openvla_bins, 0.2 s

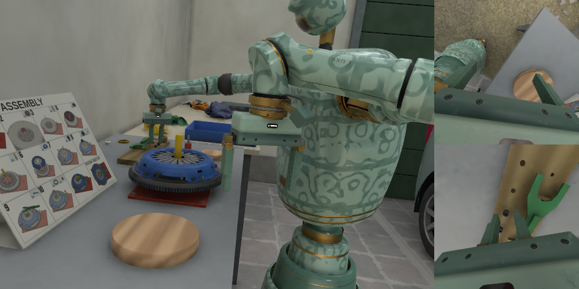R -256 -16 1441, -9 97 21, -90 1 -43, 28. L 74 68 603, -9 97 22, -96 -3 -26, 110. Base. Camera 386, 9 -97 -23

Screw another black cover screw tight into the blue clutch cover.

128 136 131 128 128 128 64 128 128 128 128 128 128 255 128 128 128
